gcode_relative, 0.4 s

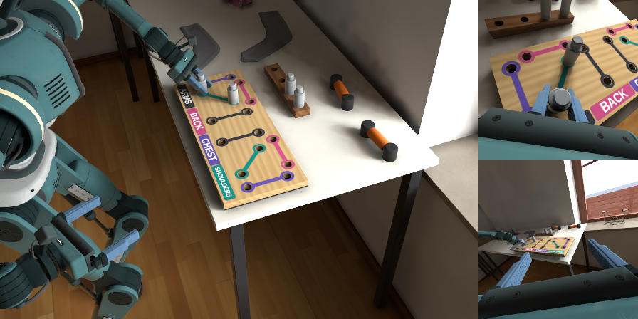R 285 -390 255, 71 70 -10, 69 -72 -5, 110. L 436 300 53, 65 -25 -72, -36 -93 0, 31. Base. Camera 542 -1016 983, -1 72 -69, 100 -4 -6

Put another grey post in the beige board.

T2 G91 G1 X-0.3 Y0.2 Z-7.2 A0.0 B0.0 C0.0 S0.2
